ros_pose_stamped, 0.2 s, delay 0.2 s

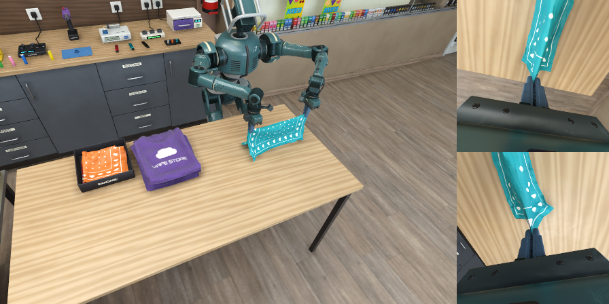R 542 -171 168, 0 0 -100, 100 0 0, 2. L 539 182 168, 0 0 -100, -100 1 0, 2. Base. Camera 1437 -784 1102, -61 34 -72, 43 90 6
right_pose: {position: {x: 0.5416, y: -0.1712, z: 0.1683}, orientation: {x: 0.709, y: 0.706, z: -0.002, w: 0.001}}
right_gripper: {position: 0.0024}
left_pose: {position: {x: 0.5394, y: 0.1815, z: 0.1684}, orientation: {x: -0.705, y: 0.709, z: -0.001, w: 0.001}}
left_gripper: {position: 0.0023}
base: {forward: 0.0000, left: 0.0000, turn_left: 0.000}

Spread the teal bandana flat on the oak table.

right_pose: {position: {x: 0.5438, y: -0.1709, z: 0.2253}, orientation: {x: 0.708, y: 0.706, z: -0.003, w: 0.001}}
right_gripper: {position: 0.0000}
left_pose: {position: {x: 0.5467, y: 0.1808, z: 0.2250}, orientation: {x: -0.705, y: 0.709, z: -0.001, w: 0.002}}
left_gripper: {position: 0.0000}
base: {forward: 0.0000, left: 0.0001, turn_left: 0.000}
